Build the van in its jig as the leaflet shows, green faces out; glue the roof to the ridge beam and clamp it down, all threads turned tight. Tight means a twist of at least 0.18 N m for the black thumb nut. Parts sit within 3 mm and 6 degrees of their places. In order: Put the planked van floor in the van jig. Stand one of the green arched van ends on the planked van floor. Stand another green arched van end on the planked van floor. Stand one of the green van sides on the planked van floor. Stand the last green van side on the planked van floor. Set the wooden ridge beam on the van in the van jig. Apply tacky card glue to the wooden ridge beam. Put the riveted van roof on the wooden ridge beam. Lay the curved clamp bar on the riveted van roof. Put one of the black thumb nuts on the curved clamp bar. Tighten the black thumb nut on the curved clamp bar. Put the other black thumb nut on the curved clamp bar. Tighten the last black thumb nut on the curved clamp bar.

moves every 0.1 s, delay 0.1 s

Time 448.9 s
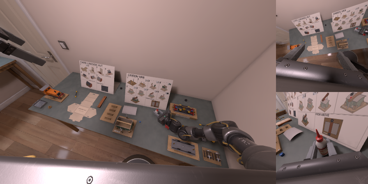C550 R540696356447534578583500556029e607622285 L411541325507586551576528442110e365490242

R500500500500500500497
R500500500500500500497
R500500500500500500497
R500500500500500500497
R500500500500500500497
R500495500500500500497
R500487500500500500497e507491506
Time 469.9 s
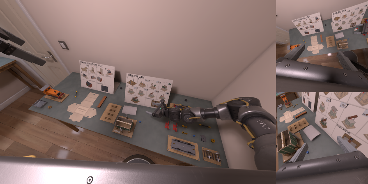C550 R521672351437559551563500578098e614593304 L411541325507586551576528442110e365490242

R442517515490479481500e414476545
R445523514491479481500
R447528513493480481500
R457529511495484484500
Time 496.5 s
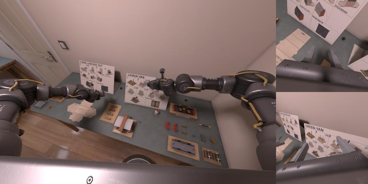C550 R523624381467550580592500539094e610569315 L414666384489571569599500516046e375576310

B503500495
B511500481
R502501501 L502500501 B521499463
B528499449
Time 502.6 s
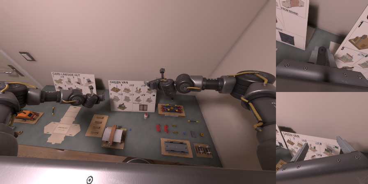C550 R523624381467550580592500539094e610569315 L420663372499570571600501501025e369575305

L536506441500527499500
L535507442501527499500e484520472
L535508442500527499500e487520474
L534508442500526500500e492518480
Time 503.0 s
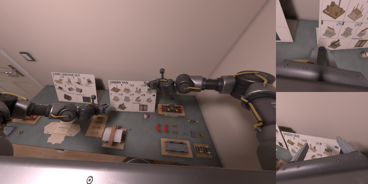C550 R523624381467550580592500539094e610570315 L435665348525571566594500465025e362580294

L534508442500526500500e496513487
L533509443500525499500e498516487
L527508453500521499500e498516486
L519507465500516499500
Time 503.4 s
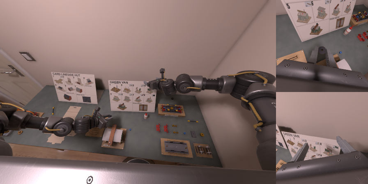C550 R523624381467550580592500539094e610569315 L448669325546571553575501434025e360587288

L511504479500510500500
L506502490
hold
hold
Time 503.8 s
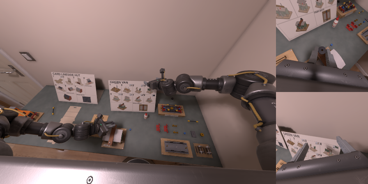C550 R523623381467550580592500539094e610569315 L454670315554571546564501423025e360590285

L500500500
hold
hold
L499506499
L499512499500501499500
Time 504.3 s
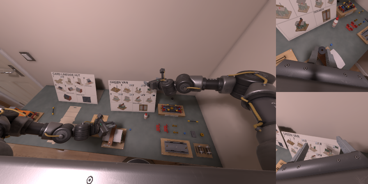C550 R523624381467550580592500539094e610570315 L454671315554571546564500423025e360590285

L500511500
L500506500
L500504500
L500504499
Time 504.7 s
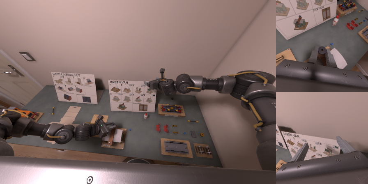C550 R523624381467550580592500539094e610569315 L454674315555570545564500423025e360592285

L500504500
L500504500
L500504500
L500504500
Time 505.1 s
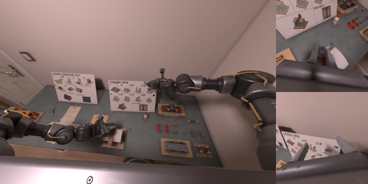C550 R523624381467550580592500539094e610569315 L454676315555570545564500423025e361593285

hold
hold
L499501500500500500511
hold
hold
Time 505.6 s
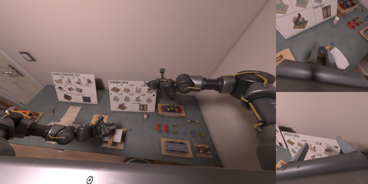C550 R523624381467550580592500539094e610569315 L454677315555570545563500423025e361594285

hold
L501498500
L501491499
L500483500499499500500
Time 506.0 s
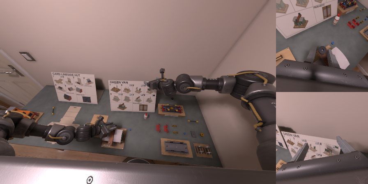C550 R523624381467550580592500539094e610569315 L454677315555570545564500423036e361594285

L500477500493493498500
L500476500487486495500
L501481500480477492500e500481514
L500489501475471491500
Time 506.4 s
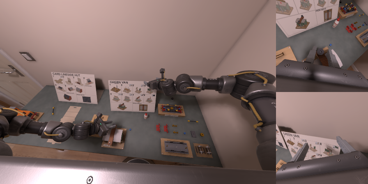C550 R523624381467550580592500539094e610570315 L454668315553573544573488433036e359587287

L501494501472467490500
L501497500472465490500
L500499500473464491500
L500500500474463493500e519482532
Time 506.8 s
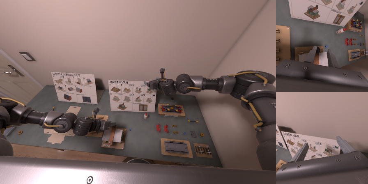C550 R523624381467550580592500539094e610569315 L454666315546581538589461475036e362582293

L500501500475461494500
L500502499477461494500e522490526
L500502500478460495500
L500502500478460496500
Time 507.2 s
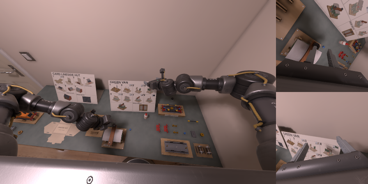C550 R523624381467550580592500539094e610569315 L454666315536588530581454537036e370576305

L500502500480459497500
L500503499481458498500
L500503499482458498500
L500503499483457499500
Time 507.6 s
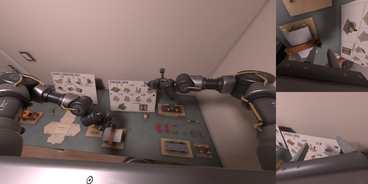C550 R523623381467550580592500539094e610569315 L454667315526594522543468585036e381572315

L499503500484456500500e528489518
L499503499486457502500
L500503500487457503500
L501503499488456503500
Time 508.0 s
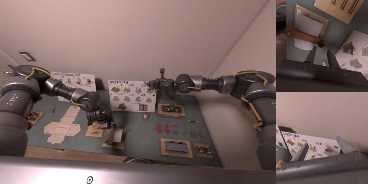C550 R523624381467550580592500539094e610570315 L453668315515598513485489598036e391568322

L500503500489456504500
L499503499491458505500e521498509
L499503499493463505500
L500503499495471504500
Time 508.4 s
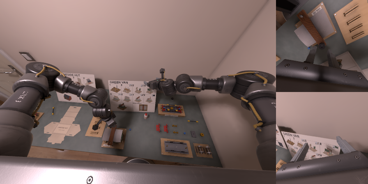C550 R523624381467550580592500539094e610570315 L453669315505600504432500573036e400568326

L501508500497483503500
L500513500
L499516500500499500500
L499515500
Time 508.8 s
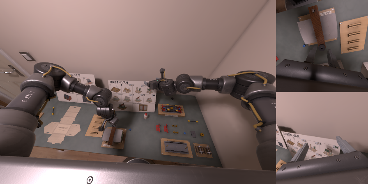C550 R523624381467550580592500539094e610570315 L453673314500600499414500551036e403572327

L500512500
L501509499
hold
hold
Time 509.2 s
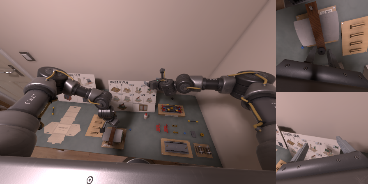C550 R523624381467550580592500539094e610570315 L453678315500600500414500551036e404574326

hold
L499500500
hold
L500500500500513500464e503496502
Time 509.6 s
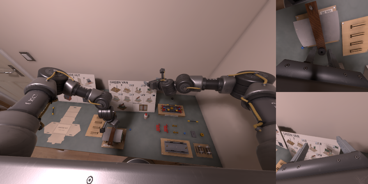C550 R523624381467550580592500539094e610570315 L453678315500600500414500551036e403575326

L501500499500537500500
L501499499500556500500e502499501
L500499500500563500500
L501499500500564500500
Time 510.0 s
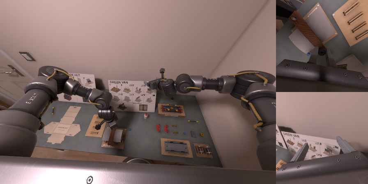C550 R523623381467550580592500539094e610569315 L453678314500600500464500593025e404573326

L501499499501564500500e502498501
L501499499500563500500e497502499
L501499499500564500500
L501499498500564499500
